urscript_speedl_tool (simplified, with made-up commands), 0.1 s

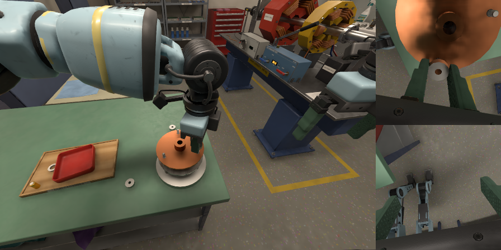R 292 217 196, 0 100 -1, 100 0 3, 110. L 25 303 234, 1 100 -1, 34 1 94, 26. Base. Camera 448, 0 70 71, 100 0 0

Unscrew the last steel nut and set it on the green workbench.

right: speedl(in_tool([0.000, 0.000, 0.000, 0.00, 0.00, 0.00]), a=5)
right: rq_move(0)
left: speedl(in_tool([0.174, -0.025, -0.032, 0.02, 0.00, 1.26]), a=5)
left: rq_move(255)
set_base([0.000, 0.000, 0.00])
